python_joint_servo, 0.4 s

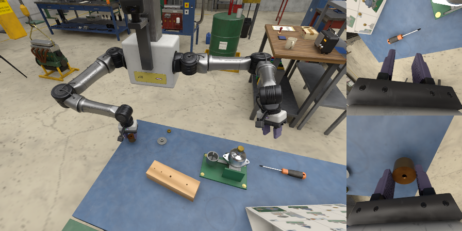R joints 80 24 -101 116 -104 81 79, 396 -38 61, 0 0 -100, 26 -96 0, 44. L joints 70 99 -65 106 -107 81 -36, 388 653 249, 27 32 -91, -64 -65 -42, 36. Torso joints 350. Base. Camera 921 356 787, -70 -18 -69, -23 97 -2
right.servo_j([1.403, 0.421, -1.757, 2.029, -1.824, 1.413, 1.376])
right.gripper.move(0.044)
left.servo_j([1.223, 1.729, -1.139, 1.846, -1.863, 1.406, -0.622])
left.gripper.move(0.036)
torso.move(0.350)
base.move(0.000, 0.000, 0.000)

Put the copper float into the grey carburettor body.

right.servo_j([1.428, 0.424, -1.735, 2.044, -1.789, 1.436, 1.380])
right.gripper.move(0.041)
